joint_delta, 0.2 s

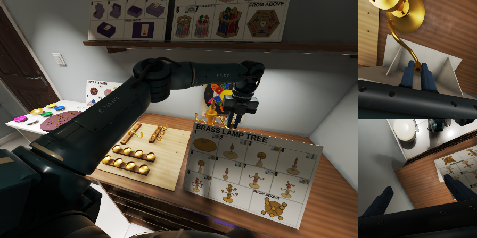R joints 157 70 -125 100 -64 115 -151, 349 -400 416, -1 0 -100, 0 100 0, 110. L joints 105 2 -104 54 -69 89 62, 557 2 252, -1 0 -100, 21 -98 0, 15. Torso joints 410. Base. Head 25 35. Camera 109 37 555, 74 35 -57, 42 -91 0

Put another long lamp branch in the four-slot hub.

R500500500501501500501500 L453482486449478465456485 B500500500 E499500
